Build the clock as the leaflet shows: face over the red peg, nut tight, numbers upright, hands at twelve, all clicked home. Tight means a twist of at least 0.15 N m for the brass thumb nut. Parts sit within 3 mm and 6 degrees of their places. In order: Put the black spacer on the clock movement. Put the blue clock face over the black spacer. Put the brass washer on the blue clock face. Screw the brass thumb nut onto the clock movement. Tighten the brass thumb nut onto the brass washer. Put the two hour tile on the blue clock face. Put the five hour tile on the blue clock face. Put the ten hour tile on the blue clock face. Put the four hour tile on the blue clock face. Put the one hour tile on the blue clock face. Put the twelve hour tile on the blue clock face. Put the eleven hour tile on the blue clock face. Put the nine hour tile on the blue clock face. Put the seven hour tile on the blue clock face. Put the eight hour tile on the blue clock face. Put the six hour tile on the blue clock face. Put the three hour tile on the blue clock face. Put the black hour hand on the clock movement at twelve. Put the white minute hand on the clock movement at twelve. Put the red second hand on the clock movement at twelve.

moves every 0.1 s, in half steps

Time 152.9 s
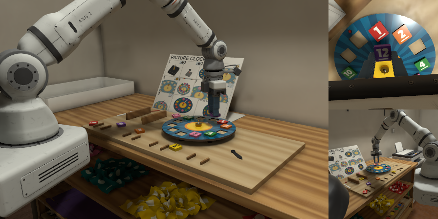C516 R543582515500600499535499406031e481467471

R506500570502416499500
R504512557502432499500
R502520542500448500500
R502526524500470500500
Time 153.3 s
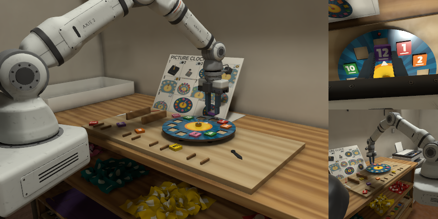C516 R544585526500600500573500432031e482474478

R503524510500488500500
R501514502
hold
R499500498502500499500
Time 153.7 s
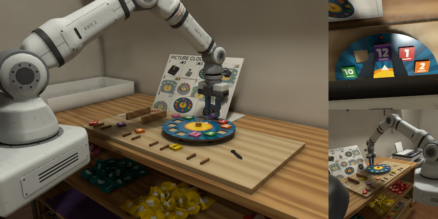C516 R544587526500600500575500433031e483476479

R499498498
R500498500500500500500
R500500500
hold
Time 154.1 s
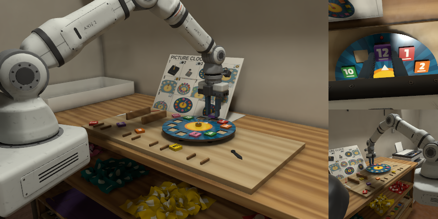C516 R544587526500600500575500434031e483476479

R500508500
R500514500
R500516500
R500512500
